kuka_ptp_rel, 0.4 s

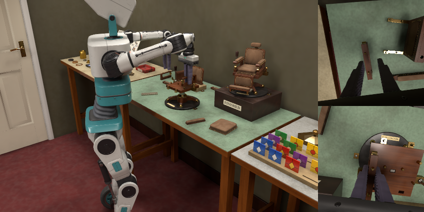R joints 107 6 -104 76 -71 82 42, 486 15 159, 0 1 -100, -41 91 1, 15. L joints 82 67 -81 61 86 -89 22, 483 576 88, 0 0 -100, 49 -87 0, 33. Torso joints 392. Base. Camera -2 -1633 753, 17 90 -40, 98 -20 -4

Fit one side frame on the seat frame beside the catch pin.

R: PTP_REL {A1 0.05, A2 0.80, A3 -0.09, A4 1.71, A5 -0.24, A6 -0.42, A7 0.36}
R: GRIP(0.1)
